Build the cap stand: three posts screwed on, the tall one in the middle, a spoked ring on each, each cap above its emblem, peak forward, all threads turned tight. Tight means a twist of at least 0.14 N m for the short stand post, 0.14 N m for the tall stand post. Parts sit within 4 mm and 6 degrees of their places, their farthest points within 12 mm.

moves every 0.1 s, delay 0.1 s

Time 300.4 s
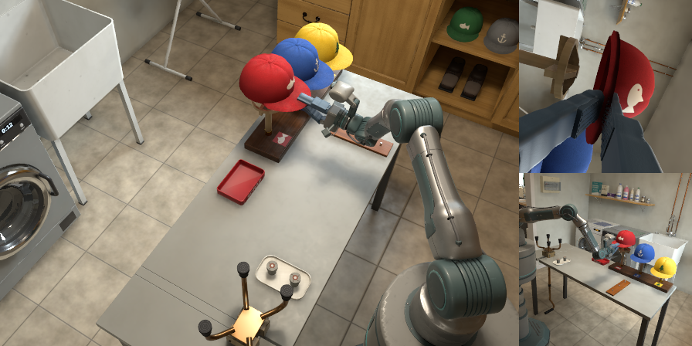C553 R534789546414489551509401493004e597723454

R501524501
R502531502499499501500
R501537500499499501500
R500538499
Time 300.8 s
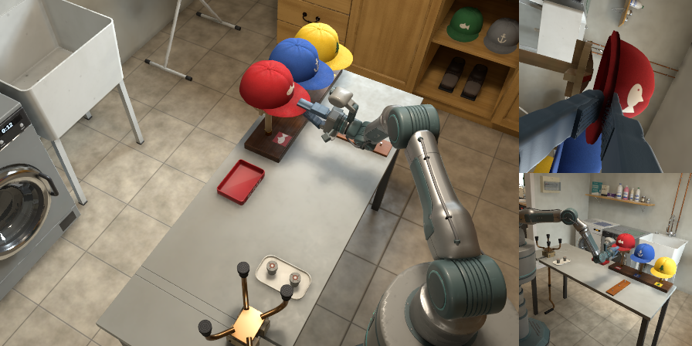C553 R534801547414489549509401494004e597736456

R500535498
R500530498
R500520498
R500513498
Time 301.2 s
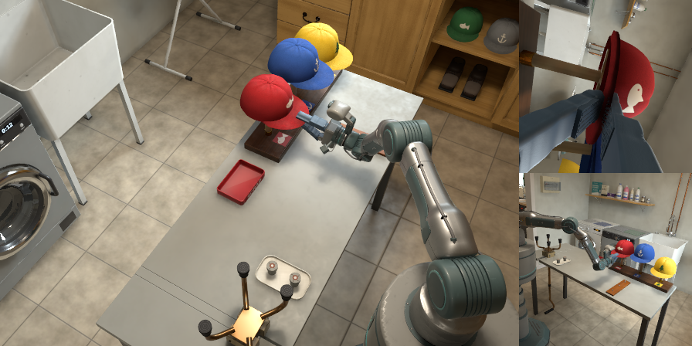C553 R534815547413489549509401494004e597748456

hold
hold
hold
hold
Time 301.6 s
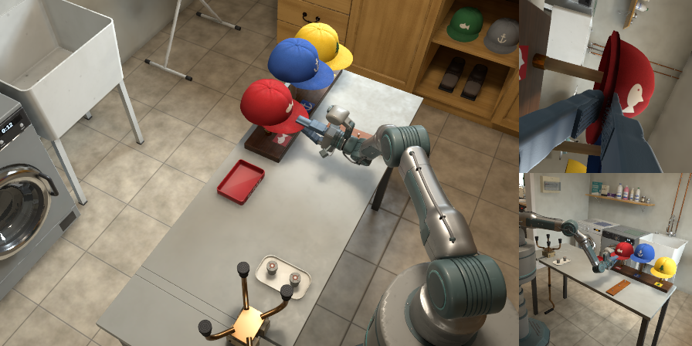C553 R534817547414489549509401494004e597750456

R501500498
R501501498
R501503497
R501504497
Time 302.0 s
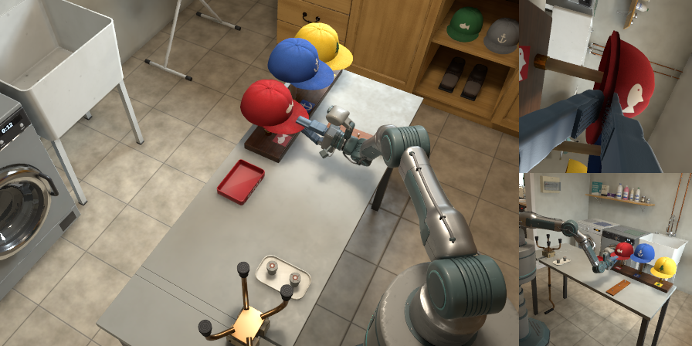C553 R534818547413489549509401494004e597751456

R501506497
R500505498
R500503498
R500501498
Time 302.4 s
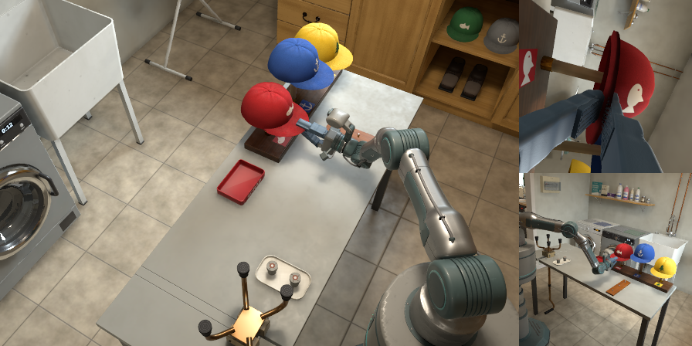C553 R535821547413489549509401494004e597754456

hold
hold
hold
R500498499500500499514
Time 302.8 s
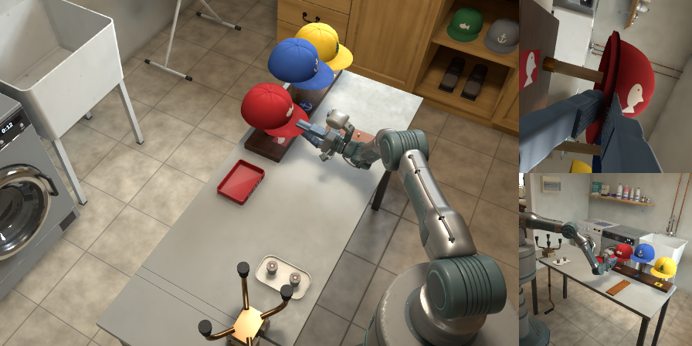C553 R535822547413489549509401494004e597754456

hold
hold
hold
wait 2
R504498496
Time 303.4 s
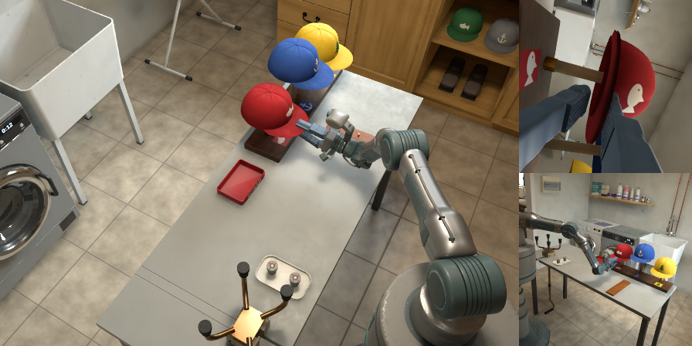C553 R535822547413490549508400495020e597754456

R508498494
R515496491
R520495488500500501540
R526493484
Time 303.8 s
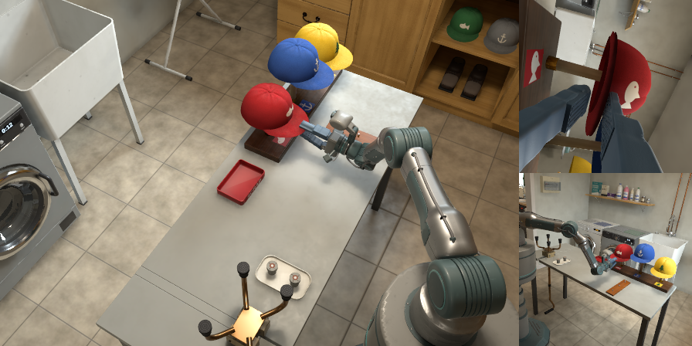C553 R540821544414490549509401495020e601750457

R529491482
R532485481
R533482480
R532480481
